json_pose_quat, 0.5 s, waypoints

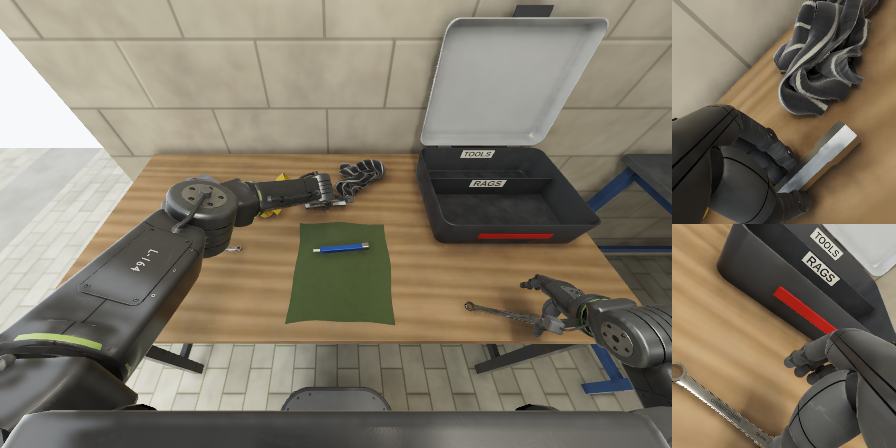R 306 -405 103, 0 0 -100, 97 -24 0, 81, tips 13 -10 103, 18 89 104, 3 90 105, -11 90 102, -24 88 86. L 678 29 14, 7 0 -100, -100 0 -7, 13, tips 14 -26 104, 19 -52 106, 4 -51 105, -10 -49 102, -24 -47 92. Base. Head 0 52. Camera 128 -2 611, 61 0 -79, 0 -100 0
{"right": {"position": [0.306, -0.405, 0.103], "rotation": [0.001, 0.787, 0.616, -0.001], "gripper": 0.081, "thumb": [0.013, -0.010, 0.103], "index": [0.018, 0.089, 0.104], "middle": [0.003, 0.090, 0.105], "ring": [-0.011, 0.090, 0.102], "little": [-0.024, 0.088, 0.086]}, "left": {"position": [0.678, 0.029, 0.014], "rotation": [0.026, -0.708, 0.706, -0.024], "gripper": 0.013, "thumb": [0.014, -0.026, 0.104], "index": [0.019, -0.052, 0.106], "middle": [0.004, -0.051, 0.105], "ring": [-0.010, -0.049, 0.102], "little": [-0.024, -0.047, 0.092]}, "base": [0.000, 0.000, 0.000], "head": [0.000, 0.907]}

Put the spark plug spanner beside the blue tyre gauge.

{"right": {"position": [0.306, -0.405, 0.102]}, "left": {"position": [0.675, 0.030, 0.029], "gripper": 0.000, "thumb": [0.016, -0.054, 0.092], "index": [0.017, -0.031, 0.098], "middle": [0.004, -0.043, 0.102], "ring": [-0.010, -0.045, 0.101], "little": [-0.024, -0.046, 0.092]}}
